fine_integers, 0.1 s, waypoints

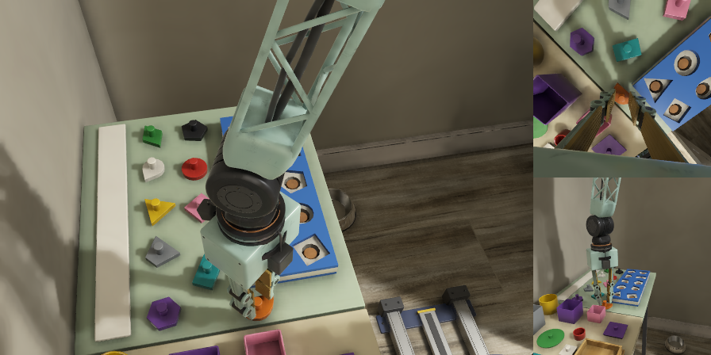R 587 -254 826, -1 0 -100, -77 -64 1, 34. Camera 639 133 1644, -11 -61 -79, -98 19 0
58680,-25399,82620,28410,-13297,-55,3386

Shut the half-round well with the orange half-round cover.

58766,-25414,82245,28470,-13171,-8,3390
